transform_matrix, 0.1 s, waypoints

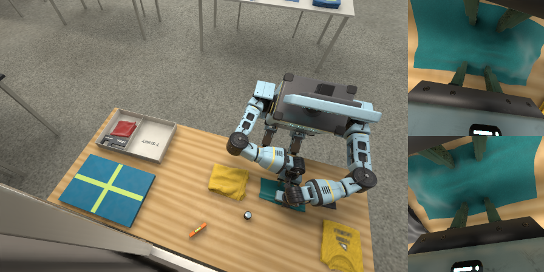R 444 -7 15, 14 0 -99, -1 -100 -1, 37. L 535 -7 15, -15 0 -99, 1 100 0, 39. Base. Camera 939 -294 1136, -51 -18 -84, -31 95 -2
right matrix: 0.990 -0.013 0.144 0.444 -0.014 -1.000 0.004 -0.007 0.144 -0.006 -0.990 0.015; gripper: 0.037
left matrix: -0.989 0.008 -0.146 0.535 0.008 1.000 0.004 -0.007 0.146 0.003 -0.989 0.015; gripper: 0.039
base: 0.000 0.000 0.000

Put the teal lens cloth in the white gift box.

right matrix: 0.991 -0.004 0.135 0.444 -0.005 -1.000 0.012 -0.006 0.135 -0.012 -0.991 0.015; gripper: 0.039
left matrix: -0.989 0.008 -0.145 0.535 0.008 1.000 0.003 -0.006 0.145 0.002 -0.989 0.014
